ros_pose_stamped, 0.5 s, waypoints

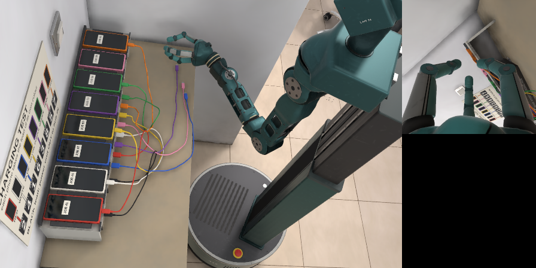R 542 -152 137, 97 25 -8, -26 88 -40, 36, tips 0 -26 152, 23 13 152, -23 13 152. Base. Camera 205 733 1228, 7 -49 -87, -89 -41 17
pose: {position: {x: 0.5425, y: -0.1516, z: 0.1373}, orientation: {x: -0.240, y: 0.695, z: -0.055, w: 0.676}}
gripper: {position: 0.0361}
thumb: {thumb_x: 0.0000, thumb_y: -0.0263, thumb_z: 0.1523}
index: {index_x: 0.0231, index_y: 0.0133, index_z: 0.1525}
middle: {middle_x: -0.0227, middle_y: 0.0131, middle_z: 0.1524}
base: {forward: 0.0000, left: 0.0000, turn_left: 0.000}

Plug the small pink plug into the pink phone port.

pose: {position: {x: 0.5020, y: -0.1447, z: 0.1081}, orientation: {x: -0.219, y: 0.786, z: -0.261, w: 0.516}}
gripper: {position: 0.0364}
thumb: {thumb_x: 0.0000, thumb_y: -0.0259, thumb_z: 0.1523}
index: {index_x: 0.0223, index_y: 0.0129, index_z: 0.1524}
middle: {middle_x: -0.0226, middle_y: 0.0131, middle_z: 0.1525}
base: {forward: -0.0001, left: 0.0000, turn_left: 0.000}
